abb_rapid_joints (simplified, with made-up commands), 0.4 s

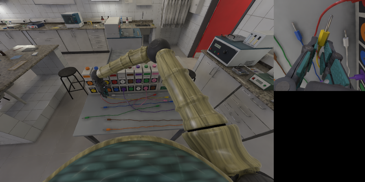R joints 103 -5 57 81 -69 -61 18, 704 255 113, -1 -1 -100, 85 -52 0, 16. Torso joints 730. Camera 129 -6 778, 67 -5 -74, -7 -100 0
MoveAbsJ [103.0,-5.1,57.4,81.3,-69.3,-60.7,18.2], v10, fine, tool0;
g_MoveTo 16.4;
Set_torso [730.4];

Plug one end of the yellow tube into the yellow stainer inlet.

MoveAbsJ [102.7,-9.9,57.3,76.6,-66.5,-60.9,33.7], v150, fine, tool0;
g_MoveTo 0.2;
